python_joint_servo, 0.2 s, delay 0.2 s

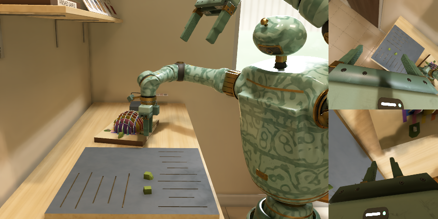R joints 117 75 -103 117 -122 106 48, 455 -366 73, 0 -1 -100, -64 -77 0, 37. L joints 154 22 -86 80 150 -129 106, 522 107 473, 53 0 -85, 0 -100 0, 110. Torso joints 198. Base. Camera 916 751 490, -42 -87 -26, -90 43 2
right.servo_j([2.050, 1.305, -1.798, 2.042, -2.122, 1.858, 0.836])
right.gripper.move(0.037)
left.servo_j([2.688, 0.388, -1.502, 1.392, 2.625, -2.257, 1.854])
left.gripper.move(0.110)
torso.move(0.198)
base.move(0.000, 0.000, 0.000)

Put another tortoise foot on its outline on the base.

right.servo_j([1.965, 1.018, -1.727, 1.969, -2.099, 1.811, 1.093])
